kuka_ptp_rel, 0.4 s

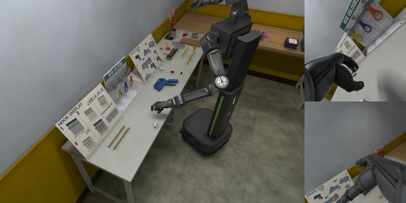R joints 120 45 -83 134 -112 70 -36, 431 -8 554, 28 79 -54, 93 -37 -7, 81, tips 13 -10 103, 18 89 104, 3 90 105, -11 90 102, -24 88 86. L joints -55 14 58 93 88 -10 -47, 75 678 85, 21 43 -88, -65 -61 -45, 34, tips 12 -16 104, 20 -62 105, 6 -63 105, -8 -34 56, -17 -33 50. Torso joints 821. Base. Camera -675 1319 1154, 55 -45 -70, -63 -77 0

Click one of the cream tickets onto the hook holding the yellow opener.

R: PTP_REL {A1 0.05, A2 -0.02, A3 0.03, A4 -0.05, A5 0.08, A6 0.02, A7 -0.04}
L: PTP_REL {A1 2.70, A2 1.13, A3 3.72, A4 -4.47, A5 -14.11, A6 -8.79, A7 -0.96}
L: GRIP(34.5)
